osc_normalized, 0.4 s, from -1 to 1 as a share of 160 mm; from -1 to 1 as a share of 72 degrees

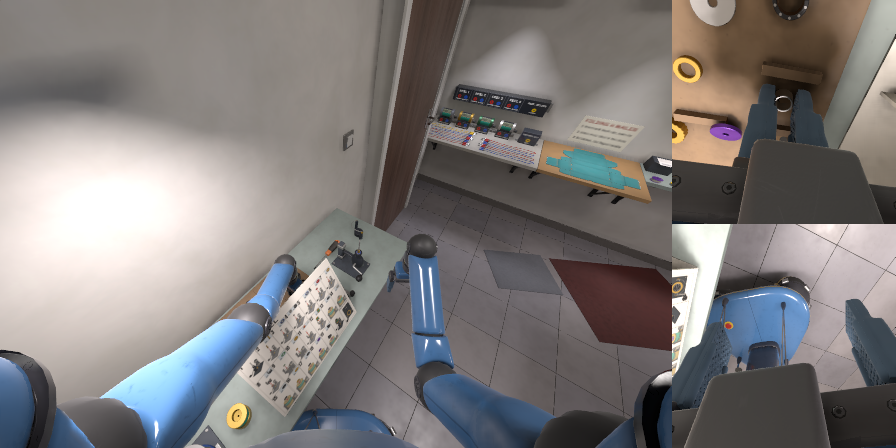R 507 -224 233, 0 0 -100, 0 -100 0, 94. L 581 196 26, 0 0 -100, -57 -82 0, 16. Base. Camera 110 2 962, 69 2 -72, 2 -100 0

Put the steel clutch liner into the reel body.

[0.000, 0.000, 0.000, 0.000, 0.000, 0.000, -1.00, 0.001, 0.000, 0.023, 0.000, 0.000, 0.000, 0.85, 0.000, 0.000, 0.000]
